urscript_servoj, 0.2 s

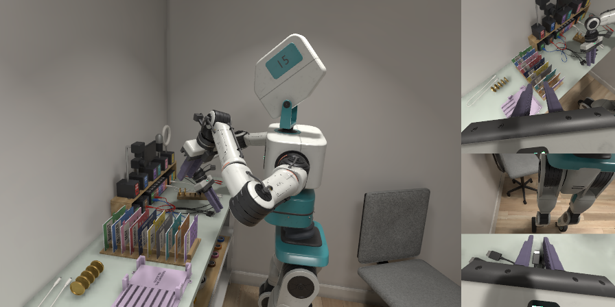R joints 73 41 -96 83 107 -94 -130, 356 -223 37, -57 10 -82, 17 99 0, 26. L joints 96 72 -58 131 100 -85 27, 408 212 370, 47 -33 -82, -57 -82 0, 30. Torso joints 396. Base. Camera 128 1218 767, 12 -95 -29, -99 -14 5
servoj([1.2783, 0.7217, -1.6799, 1.4479, 1.8661, -1.6320, -2.2652]) # right
rq_move(203) # right
servoj([1.6717, 1.2589, -1.0197, 2.2782, 1.7530, -1.4851, 0.4742]) # left
rq_move(195) # left
set_torso([0.396])
set_base([0.000, 0.000, 0.0000])

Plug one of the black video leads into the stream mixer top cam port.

servoj([1.2702, 0.7078, -1.6801, 1.4233, 1.8612, -1.6294, -2.2768]) # right
